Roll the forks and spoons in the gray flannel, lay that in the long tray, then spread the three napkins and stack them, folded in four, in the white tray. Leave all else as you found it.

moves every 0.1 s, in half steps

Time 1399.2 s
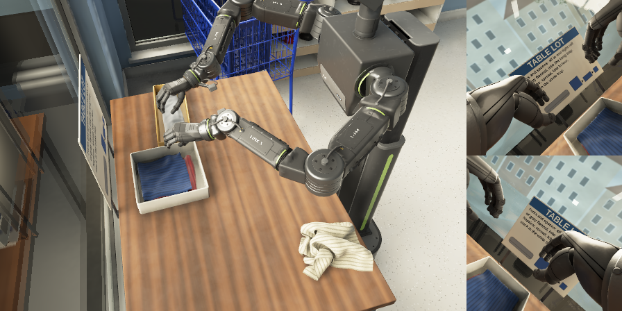C546 R441700496459584465424447461024t512521604i518558605m503558605r490558602l477560592e505655587 L451700459447584511585553502024t513479605i517443605m503442606r489442602l477440592e553678407

R504444501e499446497 L504442501e497444503
R502442501e499444496 L502442501e497444503
R504444501e499446497 L502444501e497446503
R502444501e499446496 L502444501e497446503
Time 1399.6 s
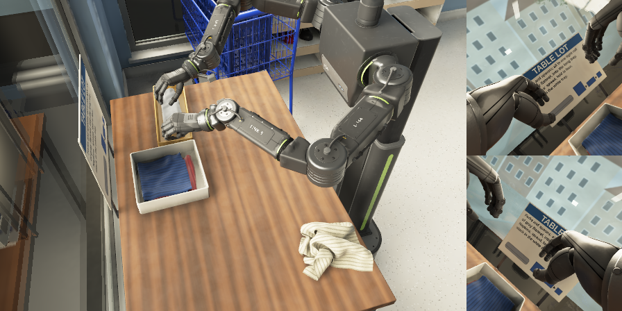C546 R441691496459584465424447461024t512521604i518558605m503558605r490558602l477560592e505646587 L451691459447584511585553502024t513479605i517443605m503442606r489442602l477440592e553669407

R502446501e499448497 L502446501e497448503
R502452501e497452495 L504452501e497450503
R504464501e497462495 L504464501e499460504
R504478501
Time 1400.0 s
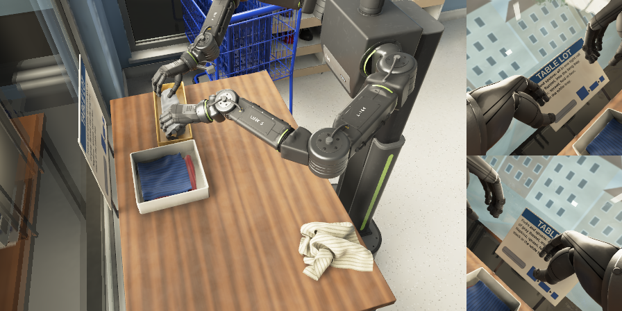C546 R441684496459584465424447461024t512521604i518558605m503558605r490558602l477560592e505637587 L451684459447584511585553502024t513479605i517443605m503442606r489442602l477440592e553660407

R502490501 L502492501
hold
hold
hold
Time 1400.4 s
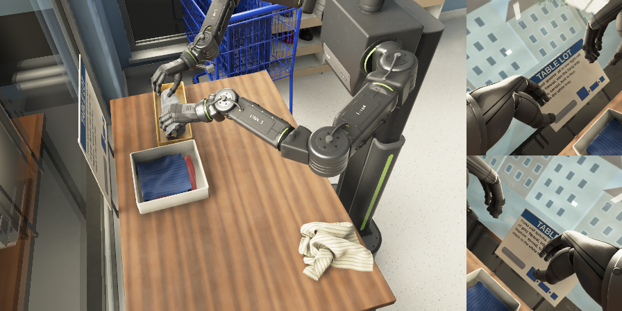C546 R440683496459584465424447461024t512521604i518558605m503558605r490558602l477560592e505636587 L451683459447584511585553502024t513479605i517443605m503442606r489442602l477440592e553659407

hold
R508500503t500497500i500503500m500503500r500503500l500503500 L509500499t500502500i500498500m500498500r500497500l500498500
R513506506503500499500t500491500i500509500m500509500r500508500l500508500 L516504497499500497500t500508500i500492500m500492500r500492500l500492500
R522514511503498497500r500508500l500508500 L527514494499500496500t500509500i500491500m500491500r500491500l500491500
R530522516504498493500 L539520492499500491500
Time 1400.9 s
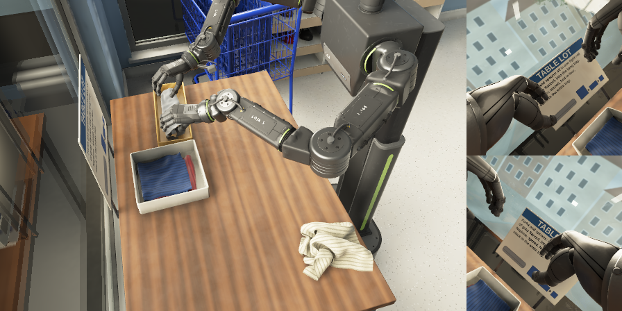C546 R441684497460585465424448461034t512516604i518563605m503563605r489563602l477565592e505636588 L452684459448585511585552502032t513483605i517438605m503438606r489437602l476436592e554659406

R541528524505498491500 L550528489499500489500
R546532526506500489500 L558532490500502487500
R549536529508500490500 L563536487500502487500
R549538529508498490500 L563538487501502485500
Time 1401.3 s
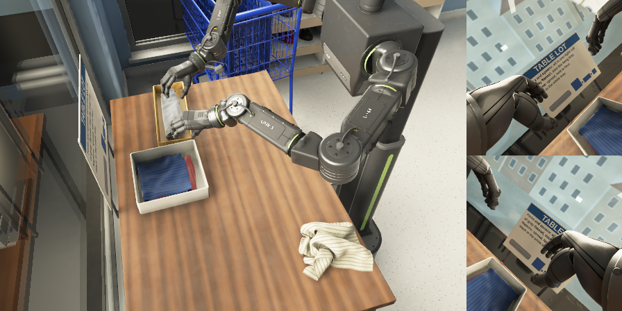C546 R449690501465588468422453459042t512512604i518566605m503567605r489567602l477568592e506637592 L461690456453588511588547502042t512488605i517433605m503433606r489433602l476431592e559660402

R549538529508498488500e508498520 L563538487501502485500
R549538531508498488500e508498520 L563538487501502485500e535494476
R549538531508500488500e509498518 L563538487498500487500e534498480
R549538529508498488500e508502520 L564536485498500487500e537496478
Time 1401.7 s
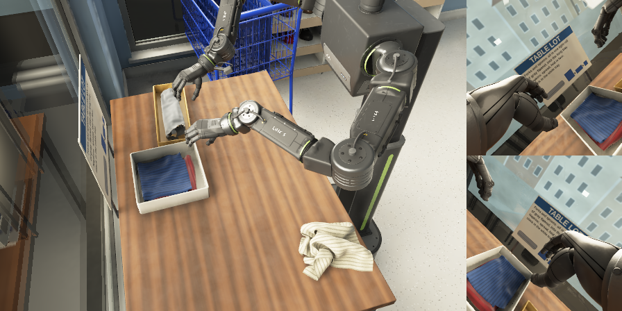C546 R457697506471591472419460456042t512512604i518566605m503567605r489567602l477568592e508637596 L471696454460591511592540501042t512488605i517433605m503433606r489433602l476431592e566660397

R549536529508498488500e508504520 L563538487499502485500
R549536529506498487500e508506515 L563538487501502485500
R549538529506500487500 L563538487501502485500
R549538529506500487500 L564538485501500485500
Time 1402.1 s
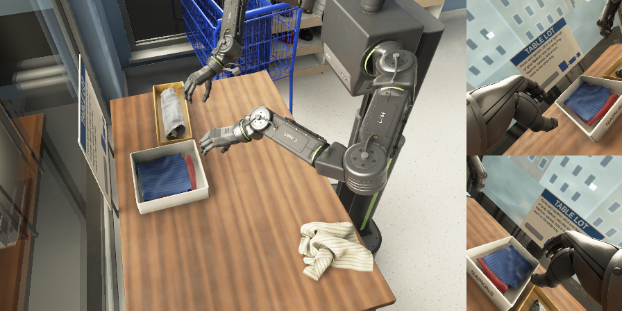C546 R464702510476594475418467454042t512512604i518566605m503567605r489567602l477568592e510638600 L481702452467594511594533500042t512488605i517433605m503433606r489433602l476431592e572661394

R549538529508498488500 L563538487498502487500
R548538528508498490500 L563538487498502487500
R544536527508498490500 L559534488500502487500
R541532524505498491500 L552530490500500487500
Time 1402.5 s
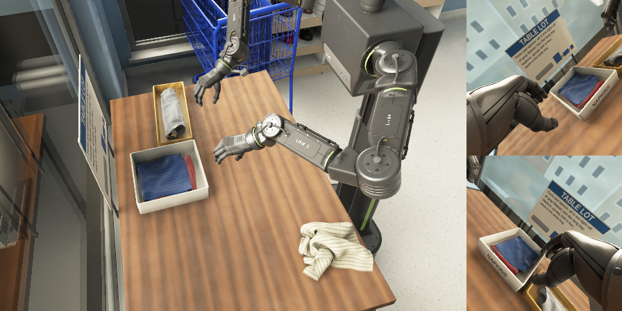C546 R473710515483596479416475452042t512512604i518566605m503567605r489567602l477568592e511640603 L492709449475596510597525499042t512488605i517433605m503433606r489433602l476431592e579661391

R532522519504500493500 L539522492
R521516513504500495500 L527516494500500494500
R512508508 L516508497
hold
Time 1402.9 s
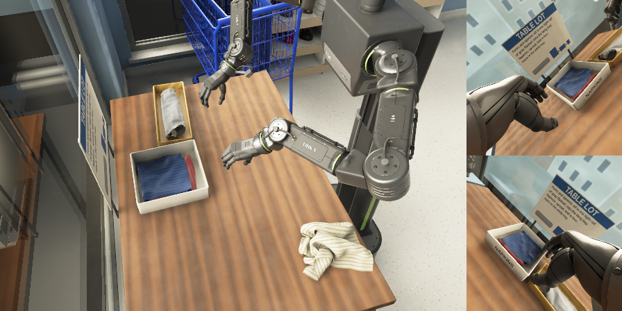C546 R477713518486597481415479452042t512512604i518566605m503567605r489567602l477568592e512642605 L498713448479597511598521499042t512488605i517433605m503433606r489433602l476431592e583661390

L504500501
hold
hold
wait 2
B497504500
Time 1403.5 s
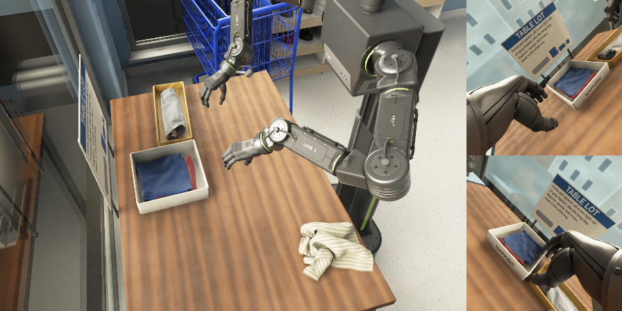C546 R477713518487597481415479452042t512512604i518566605m503567605r489567602l477568592e512641605 L498713448479597511598521499042t512488605i517433605m503433606r489433602l476431592e583661390

B492511500
B486520500
B481528500
B476536500
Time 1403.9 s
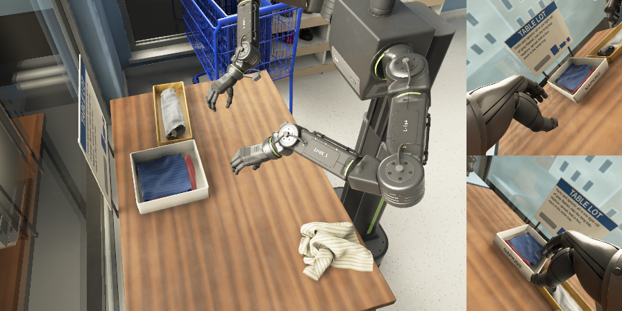C546 R485713511487597481415479452042t512512604i518566605m503567605r489567602l477568592e519641599 L506713441479597510598521499042t512488605i517433605m503433606r489433602l476431592e590661384

B471543500
B467549500
B464553500
B462556500
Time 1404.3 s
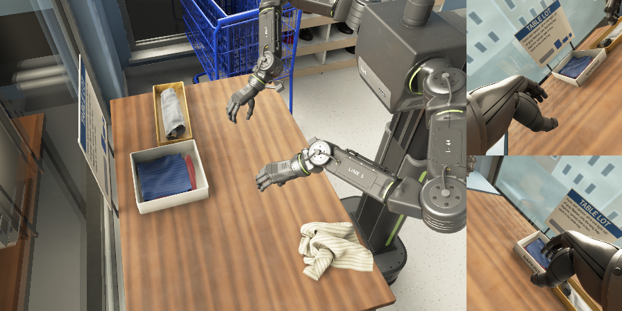C546 R504713495487597481415479451042t512512604i518566605m503567605r489567602l477568592e536641584 L525713425479597511598521499042t512488605i517433605m503433606r489433602l476431592e607661369

B460559500
B459560500
B460560500
B461558501
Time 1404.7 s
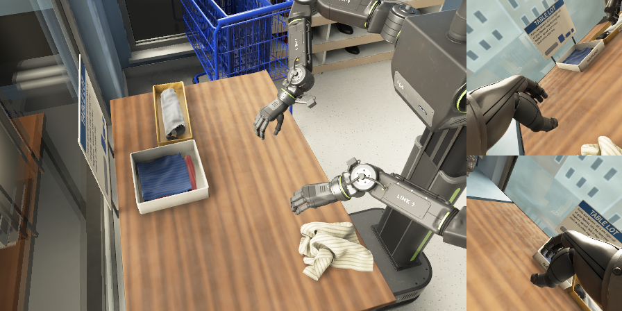C546 R526713475487597481415479451042t512512604i518566605m503567605r489567602l477568592e559641564 L547713405479597511598521499042t512488605i517433605m503433606r489433602l476431592e629661350

B462556500
B464552500
B468547500
B473541501
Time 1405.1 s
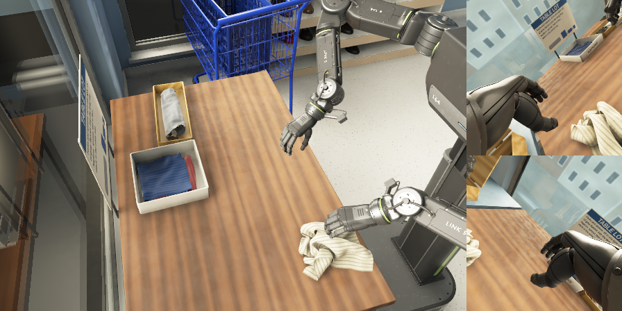C546 R545713458487597481415479451042t512512604i518566605m503567605r489567602l477568592e578641547 L566713388479597511598521499042t512488605i517433605m503433606r489433602l476431592e649661332

B477534500
B482526500
B488518500
B494509500
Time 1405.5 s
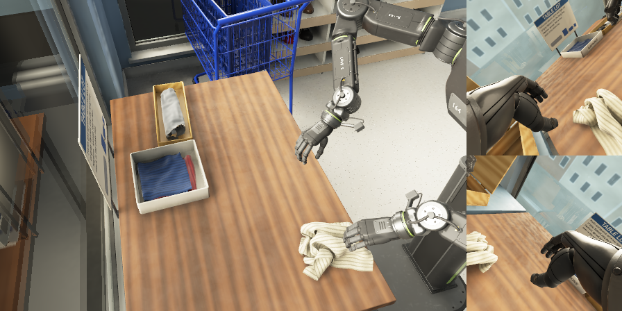C546 R554713450487597481415479451042t512512604i518566605m503567605r489567602l477568592e588642538 L575713380479597511598521499042t512488605i517433605m503433606r489433602l476431592e659661323

hold
hold
hold
hold
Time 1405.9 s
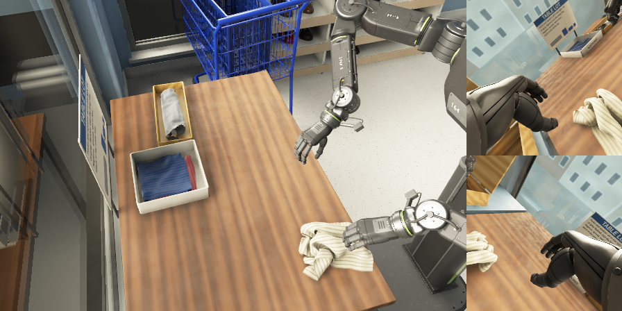C546 R554713450487597481415479451042t512512604i518566605m503567605r489567602l477568592e589642537 L574713380479597511598521499042t512488605i517433605m503433606r489433602l476431592e660661323

hold
R505500497500496500500t500501500r500498500l500498500 L506502500t500499500i500501500m500501500r500501500l500501500
R505506497502490501500t500506500i500497500m500499500 L506506502
R508512494502480501500t500502500i500498500m500498500l500500499 L504510506499502497500
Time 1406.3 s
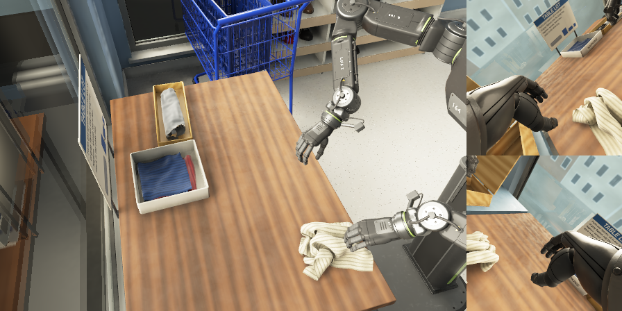C546 R554714450487597481417479449038t512515604i518565605m503566605r490565602l477567592e589642537 L575714380479597511598521499040t513487605i517434605m503434606r489433602l476432592e660661322

R511516491504472501500t500505500i500497500l500500499 L506514506499504497500
R513518487503468503500t500498500i499500500e499512502 L509516505497504497500
R515518488503466503500i500501500e499514497 L513520504497504497500
R515518486503466503500i500501500l500500501 L513520506497504497500
